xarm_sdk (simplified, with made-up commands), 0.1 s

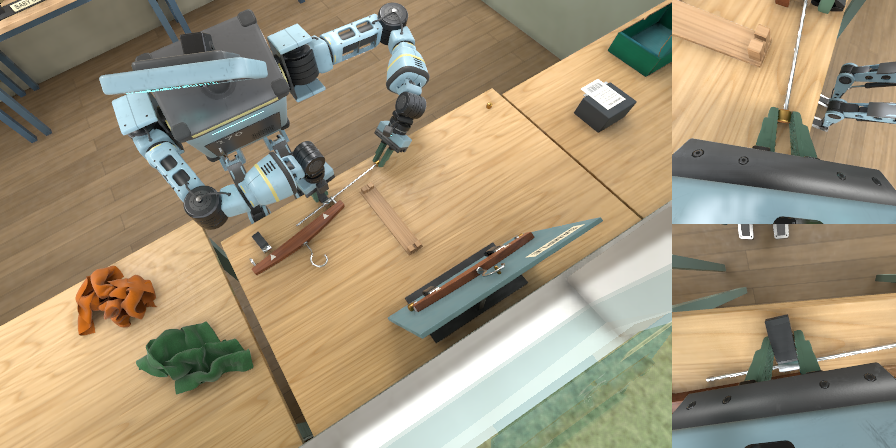R 389 132 14, 0 -1 -100, -22 98 -1, 28. L 372 360 17, 14 -62 -78, -97 -23 0, 17. Base. Camera 1022 20 1074, -43 9 -90, 44 89 -12
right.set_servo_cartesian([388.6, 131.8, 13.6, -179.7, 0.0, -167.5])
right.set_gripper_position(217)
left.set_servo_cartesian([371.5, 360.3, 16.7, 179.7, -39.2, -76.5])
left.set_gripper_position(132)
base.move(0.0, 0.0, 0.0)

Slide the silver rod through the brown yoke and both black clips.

right.set_servo_cartesian([387.7, 133.5, 14.4, -180.0, 0.2, -167.0])
right.set_gripper_position(323)
left.set_servo_cartesian([371.6, 358.5, 16.6, 179.6, -39.2, -76.5])
left.set_gripper_position(80)
